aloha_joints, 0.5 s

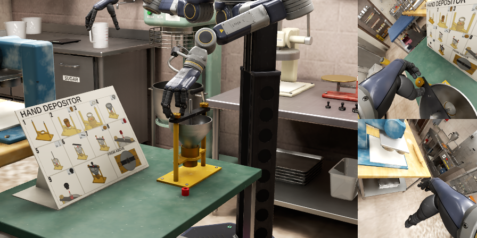R joints 61 96 -62 108 77 -89 45, 483 -238 1197, 0 0 -100, 100 0 0, 96, tips 15 -12 123, 21 106 124, 4 106 125, -13 107 122, -28 104 102. L joints 106 102 -110 113 61 -40 56, 364 496 1009, 1 0 -100, -85 -53 -1, 34, tips 16 -22 125, 23 -71 125, 6 -71 125, -10 -42 59, -22 -40 54. Torso joints 643. Base. Camera 764 2041 1419, -25 -93 -26, -97 26 0
[1.849, 1.780, -1.915, 1.964, 1.064, -0.705, 0.980, 0.36, 0.016, -0.022, 0.125, 0.023, -0.071, 0.125, 0.006, -0.071, 0.125, -0.010, -0.042, 0.059, -0.022, -0.040, 0.054, 1.063, 1.672, -1.079, 1.877, 1.341, -1.561, 0.791, 1.00, 0.015, -0.012, 0.123, 0.021, 0.106, 0.124, 0.004, 0.106, 0.125, -0.013, 0.107, 0.122, -0.028, 0.104, 0.102, 0.643, 0.000, 0.000, 0.000]

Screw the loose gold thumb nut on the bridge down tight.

[1.800, 1.731, -1.880, 1.995, 0.931, -0.921, 1.274, 0.36, 0.015, -0.022, 0.125, 0.023, -0.071, 0.126, 0.006, -0.071, 0.125, -0.010, -0.040, 0.065, -0.021, -0.039, 0.059, 1.062, 1.672, -1.079, 1.876, 1.341, -1.561, 0.791, 1.00, 0.015, -0.012, 0.123, 0.021, 0.106, 0.124, 0.004, 0.106, 0.125, -0.013, 0.107, 0.122, -0.028, 0.104, 0.102, 0.643, 0.000, 0.000, 0.000]
